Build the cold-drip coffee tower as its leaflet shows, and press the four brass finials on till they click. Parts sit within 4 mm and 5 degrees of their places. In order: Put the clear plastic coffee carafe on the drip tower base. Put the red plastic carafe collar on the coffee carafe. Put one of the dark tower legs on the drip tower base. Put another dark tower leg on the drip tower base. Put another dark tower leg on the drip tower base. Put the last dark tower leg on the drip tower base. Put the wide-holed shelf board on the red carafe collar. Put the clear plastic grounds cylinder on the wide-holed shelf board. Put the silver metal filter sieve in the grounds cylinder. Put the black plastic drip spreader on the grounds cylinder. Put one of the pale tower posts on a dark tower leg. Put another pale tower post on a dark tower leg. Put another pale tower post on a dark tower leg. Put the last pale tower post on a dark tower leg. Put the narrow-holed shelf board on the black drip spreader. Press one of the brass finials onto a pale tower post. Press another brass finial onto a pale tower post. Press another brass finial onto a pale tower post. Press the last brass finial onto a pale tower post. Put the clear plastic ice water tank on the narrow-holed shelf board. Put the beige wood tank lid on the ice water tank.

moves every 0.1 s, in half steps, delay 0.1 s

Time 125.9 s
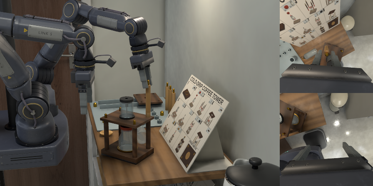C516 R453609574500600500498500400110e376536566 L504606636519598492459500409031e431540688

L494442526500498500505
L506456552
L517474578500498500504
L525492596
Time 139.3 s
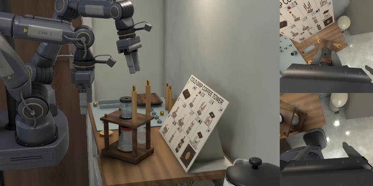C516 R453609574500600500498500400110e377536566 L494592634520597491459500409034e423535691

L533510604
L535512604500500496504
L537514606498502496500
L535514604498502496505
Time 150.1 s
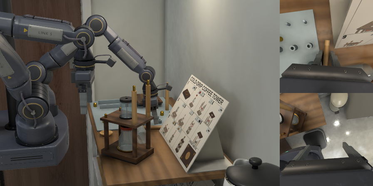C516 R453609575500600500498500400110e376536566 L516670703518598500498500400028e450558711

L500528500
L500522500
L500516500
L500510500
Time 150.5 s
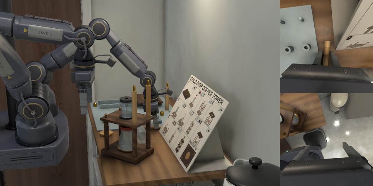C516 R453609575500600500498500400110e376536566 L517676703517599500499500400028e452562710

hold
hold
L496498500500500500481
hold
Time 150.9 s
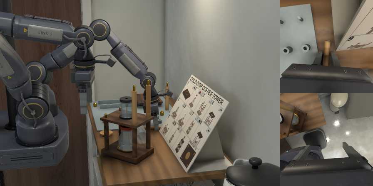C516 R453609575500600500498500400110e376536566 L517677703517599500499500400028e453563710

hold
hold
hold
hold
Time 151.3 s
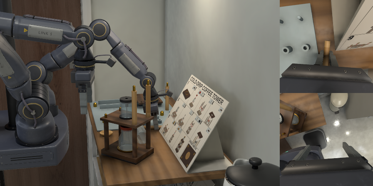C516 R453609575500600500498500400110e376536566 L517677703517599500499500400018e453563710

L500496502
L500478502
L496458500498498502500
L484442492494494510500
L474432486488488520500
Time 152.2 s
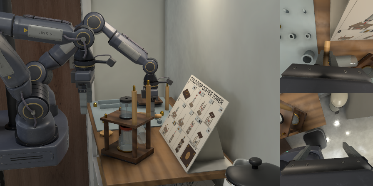C516 R453609575500600500498500400110e376536566 L510660699500599490511490401018e447555713

L456462474482482528500
L458462474482482528500
L458462472482482530500
L460466472482482530500
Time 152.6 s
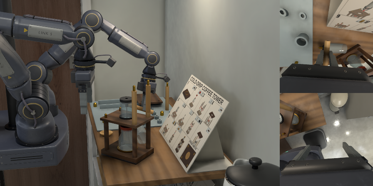C516 R453609575500600500498500400110e376536566 L501651692482595475528481406018e445554716

L460468470480482528500
L460466470480480528500
L462466470482482528500
L462466470482482530500
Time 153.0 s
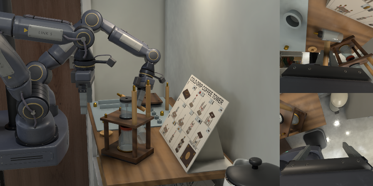C516 R453609575500600500498500400110e376536566 L492644686468585459545476414018e444554719

L462468470482482528500
L464466468482482528500
L464466468482482528500
L466464468482482528500
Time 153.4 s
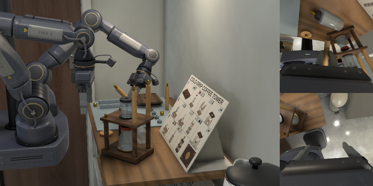C516 R453609575500600500498500400110e376536566 L485636679458570443562476425018e443554721

L466464466482482528500
L468464464482482528500
L468462460482480528500
L470460458482482528500
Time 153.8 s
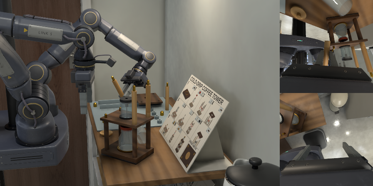C516 R453609575500600500498500400110e376536566 L478629671454552428576482438018e442554724

L474458454482482528500
L480458452482482528500
L490462456484484524500
L502470460486488518500
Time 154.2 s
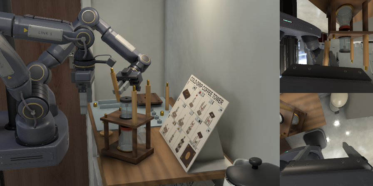C516 R453609575500600500498500400110e376536566 L473620661456532416587491451018e440552725

L514484466490490514500
L520498474492492512500
L514516486494494508500
L506526494496496506500
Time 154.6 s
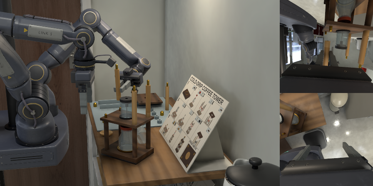C516 R453609575500600500498500400110e377536566 L476617654459520411591498458018e442555724

L500522498
L500512500
L498506502
hold
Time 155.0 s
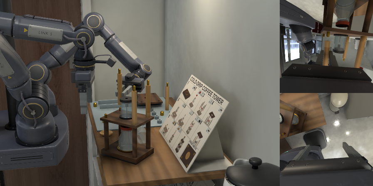C516 R453609575500600500498500400110e376536566 L477621653460517410592500460018e445558725

L496502500
L498500500
hold
hold
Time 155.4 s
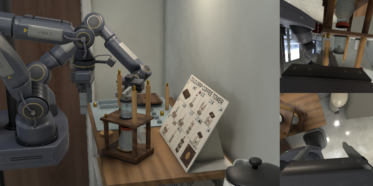C516 R453609575500600500498500400110e376536566 L477622653460517410592500460018e445559725

hold
L496502500
L496508502
L498510502
L498510502
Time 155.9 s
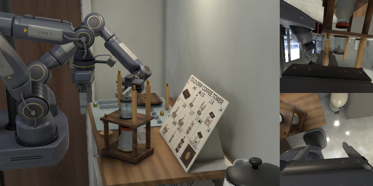C516 R453609575500600500498500400110e376536566 L476623653460517410592500460018e446559725

L498508500
L498508500
L498508500
L498508502
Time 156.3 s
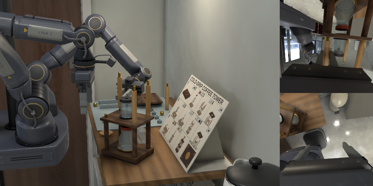C516 R453609575500600500498500400110e376536566 L477625653460517410592500460018e447560725

L498508502
L498510502
L498510500
L498508500
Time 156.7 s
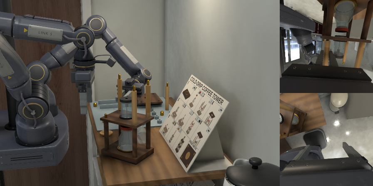C516 R453609575500600500498500400110e376536566 L477627653460517410591500460018e448562725

L498506500
hold
L498498500500500500500
hold
hold
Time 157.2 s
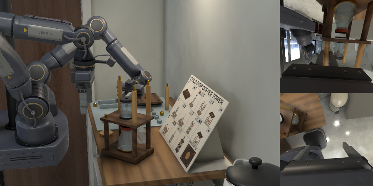C516 R453609575500600500498500400110e376536566 L477628653460517410591500460018e448562725

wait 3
L498500502500500500515
L498500502500500500514
hold
hold
L498498502
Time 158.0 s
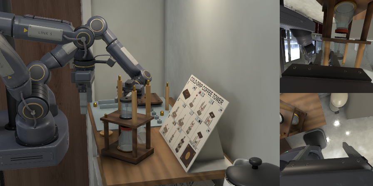C516 R453609575500600500498500400110e376536566 L477628653460517410591500460032e448562725

L504494516
L512492534
L523490558506502494500
L529488574512504490506
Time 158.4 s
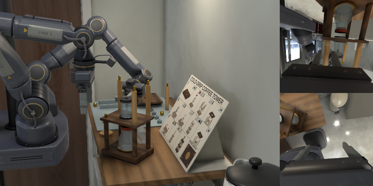C516 R453609574500600500498500400110e376536566 L478627657460517410592500460032e448563726

L535488588518506484500
L537490592522510480504
L535490590526512476500
L533492582526510476503
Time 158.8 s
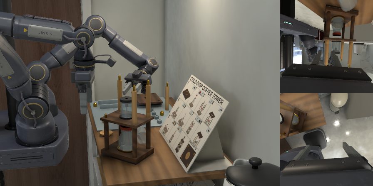C516 R453608575500600500498500400110e376536566 L486625675459532415589496455034e446561729

L531492578526510476500
L529494574526512476500
L529494572528512476500
L529494568526510476500
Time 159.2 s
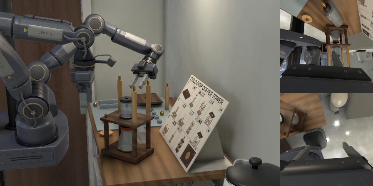C516 R453608575500600500498500400110e376536566 L493624692460555427584490447037e445560729

L529494570526510476500
L529496570526510476500
L529496568528510476500
L529496568528510476505
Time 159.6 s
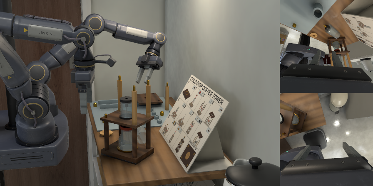C516 R453608575500600500498500400110e376536566 L500623708467575443578487438037e445559728

L531496568526510476500
L531496570526510476500
L531496572526512476500
L533496574528512476500
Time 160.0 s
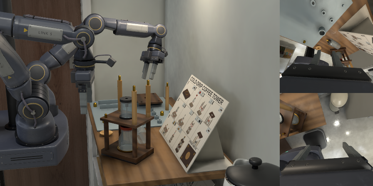C516 R453608575500600500498500400110e376536566 L507622723478589461571487430041e445559727

L533498572528510476497
L535498572526510476500
L537500578526510476500
L539506580526510476500
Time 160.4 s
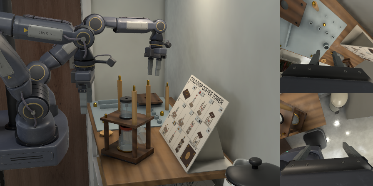C516 R453608575500600500498500400110e376536566 L515621739492598481562491422042e445559727

L541512584526510476500
L543520588526510476500
L541534576524508478500
L535546560520506482500
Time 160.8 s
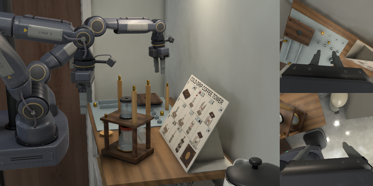C516 R453608575500600500498500400110e376536566 L524624757508600500555496417039e446562729

L524544536514504488500
L512540518
L504528506
L502518500502500498500
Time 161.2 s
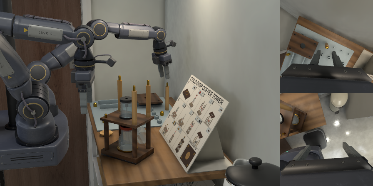C516 R453608575500600500498500400110e376536566 L530633766517598511552500415039e448565731

L500508498
hold
hold
L502516500498500500500
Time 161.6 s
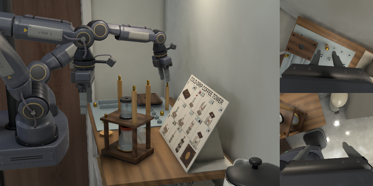C516 R453608575500600500498500400110e376536566 L530636766518598511552501415039e448566731

L506536502
L508552502
L510556502
L508552504
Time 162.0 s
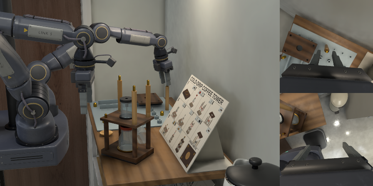C516 R453608575500600500498500400110e376536566 L532643767517598511552500414039e450570732

L506542504
L504526502
L502514500
L500506500
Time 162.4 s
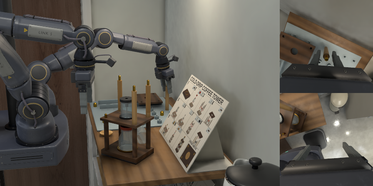C516 R453608575500600500498500400110e376536566 L534652767517598511552500415039e453575733

L498502500
hold
L498498500500500500470
hold
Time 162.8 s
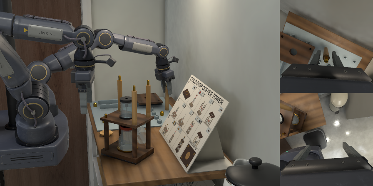C516 R453608575500600500498500400110e376536566 L534653767517598511552500415039e453576733

hold
hold
hold
hold
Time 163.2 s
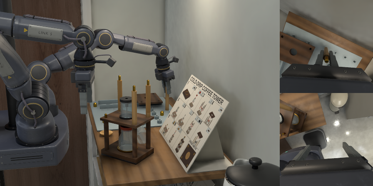C516 R453608575500600500498500400110e376536566 L534653767517598511552500415018e453576733

L498488500
L498472500
L496458498500502498500
L492452494
L482448480500504500500
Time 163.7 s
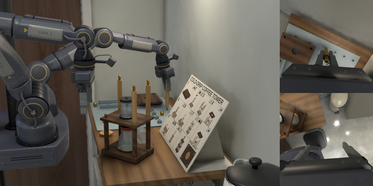C516 R453608575500600500498500400110e376536566 L534649767518598510551500414018e452574733

L464446458500508502500
L447444439500512500500
L439446427500514500500
L437454421498516502500
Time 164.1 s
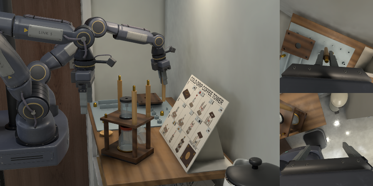C516 R453608575500600500498500400110e376536566 L527637759519598510546500411018e444559729

L437460419498516502500
L437460415500518500500
L437462415500518500500
L439464415500520502500
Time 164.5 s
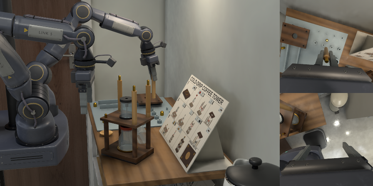C516 R453608575500600500498500400110e376536566 L513628742520598507535500406018e429543724

L441464415500522502500
L443466413498522502500
L441466411498522500500
L443466409500522500500
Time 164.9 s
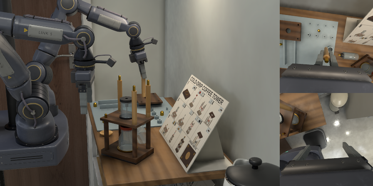C516 R453609575500600500498500400110e377536566 L501621723520598504520500402018e416535720

L445466411500522500500
L447468409500522502500
L447470409500522502500
L447470406500522500500
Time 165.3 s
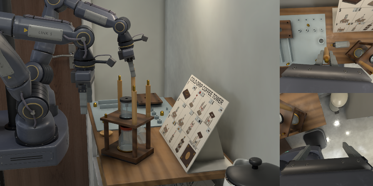C516 R453608575500600500498500400110e377536566 L489614704521598501504500400018e405530719

L449470408498520500500
L451470406498522500500
L453472406500522502500
L457472402500520500500
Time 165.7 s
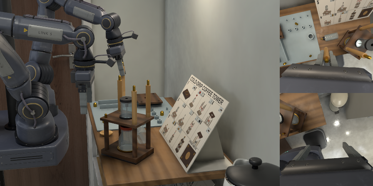C516 R453608575500600500498500400110e377536566 L478608683521598497487500401018e398529718

L459474400498518500500
L461476400498518500500
L465478400500518500500
L471484398500518500500
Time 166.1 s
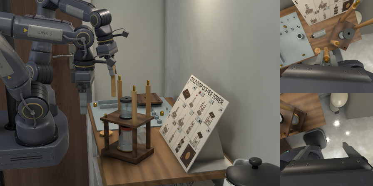C516 R453608575500600500498500400110e377536566 L470602662520598494473500404018e399528714

L477490398500516500500
L483500408498512500500
L491514430498508500500
L494526454498506500500
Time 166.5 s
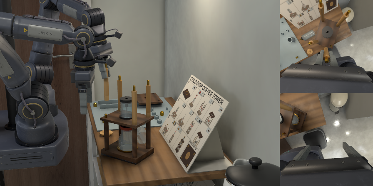C516 R453609574500600500498500400110e377536566 L465600640519598492463500407018e404528704

L498536478500504500500
L498532494
L498518502
L498508504
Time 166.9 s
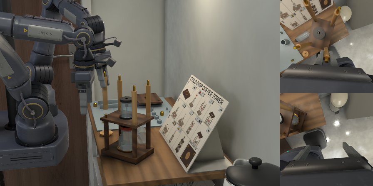C516 R453609574500600500498500400110e377536566 L464607633519598492460500408018e408529699

L498504502
L500502502
hold
hold
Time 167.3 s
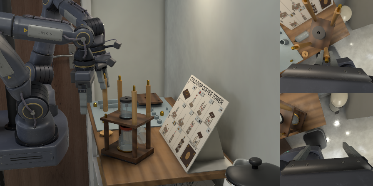C516 R453609574500600500498500400110e377536566 L464608634519598492460500408018e409529699

hold
hold
hold
L498500504
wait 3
L498500502
L498504502
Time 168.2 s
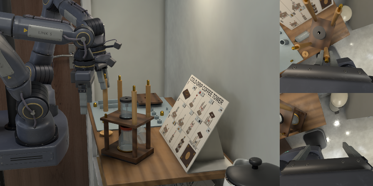C516 R453609574500600500498500400110e377536566 L464609634519598492460500408018e409529699

L498506500
L500508500
L498508502
L498508502
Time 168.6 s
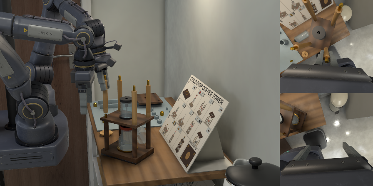C516 R453609574500600500498500400110e377536566 L464610634519598492460500408018e409529699

L498508502
L498508502
L498508502
L498508502
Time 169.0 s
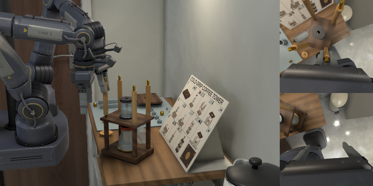C516 R453609574500600500498500400110e377536566 L464612634519598492460500408018e409529699

L498508502
L500508502
L500510502
L498510502
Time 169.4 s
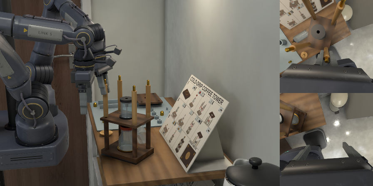C516 R453609574500600500498500400110e377536566 L464614634519598491460500408018e410529698

L498506502
hold
hold
L498498502
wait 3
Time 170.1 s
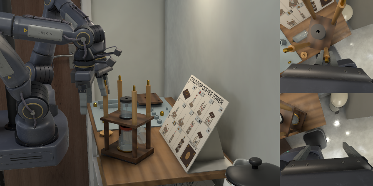C516 R453609574500600500498500400110e377536566 L464615634519598491460500408018e410529698

L498500502500500500515
L498500502500500500513
hold
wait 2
L500498500
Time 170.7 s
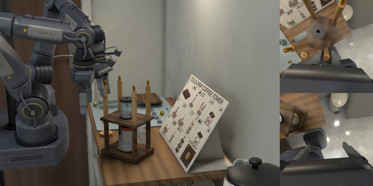C516 R453609574500600500498500400110e377536566 L464615634519598492460500408031e410529698

L498492502
L492474504
L488454506
L486436506
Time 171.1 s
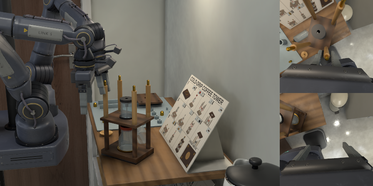C516 R453609574500600500498500400110e377536566 L464612634519598492460500408031e410529699

L484430508500502500500
L486436510
L490450520500502500504
L500466544500504500500
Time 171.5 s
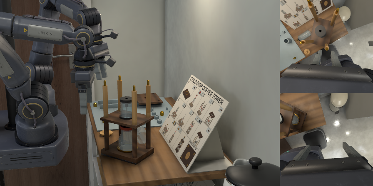C516 R453609574500600500498500400110e377536566 L461598636519598491459500409031e405528703

L507480572502508500509
L515500596502510502500
L521512606502512502505
L523520612504514502500
